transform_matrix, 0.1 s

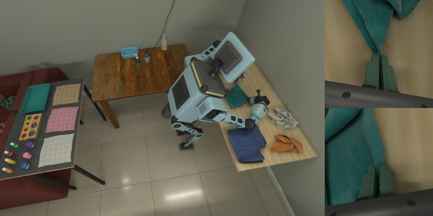R 574 -4 818, -10 70 -71, 99 16 1, 5. L 528 214 841, -5 -9 -100, -90 44 0, 3. Base. Camera -370 -883 2207, 5 55 -83, 99 -15 -4
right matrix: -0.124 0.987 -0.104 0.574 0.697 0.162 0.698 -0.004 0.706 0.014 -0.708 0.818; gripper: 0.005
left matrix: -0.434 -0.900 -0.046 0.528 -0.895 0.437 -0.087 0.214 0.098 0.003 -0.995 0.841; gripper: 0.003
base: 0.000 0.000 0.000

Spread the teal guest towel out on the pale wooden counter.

right matrix: -0.124 0.987 -0.105 0.574 0.702 0.162 0.693 -0.004 0.701 0.012 -0.713 0.814; gripper: 0.004
left matrix: -0.430 -0.902 -0.043 0.529 -0.898 0.432 -0.084 0.218 0.095 0.002 -0.996 0.833; gripper: 0.000
